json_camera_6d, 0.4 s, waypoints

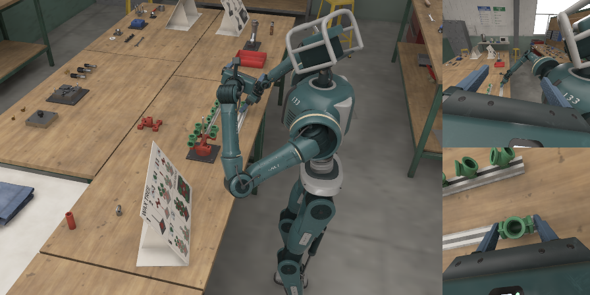R 121 -227 2388, -54 59 61, 26 -57 78, 70. L 92 -276 1537, 34 -50 80, 91 39 -14, 110. Base. Camera 1283, 1 -80 -60
{"right": {"position": [0.121, -0.227, 2.388], "rotation": [-0.803, -0.577, -0.151, 0.262, -0.569, 0.780], "gripper": 0.070}, "left": {"position": [0.092, -0.276, 1.537], "rotation": [0.238, -0.772, -0.589, 0.911, 0.389, -0.141], "gripper": 0.110}, "base": [0.000, 0.000, 0.000]}

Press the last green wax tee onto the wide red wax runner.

{"right": {"position": [0.121, -0.227, 2.388], "rotation": [-0.803, -0.574, -0.160, 0.254, -0.572, 0.780], "gripper": 0.030}, "left": {"position": [0.092, -0.276, 1.537], "rotation": [0.238, -0.772, -0.589, 0.911, 0.388, -0.141], "gripper": 0.110}, "base": [0.000, 0.000, 0.000]}
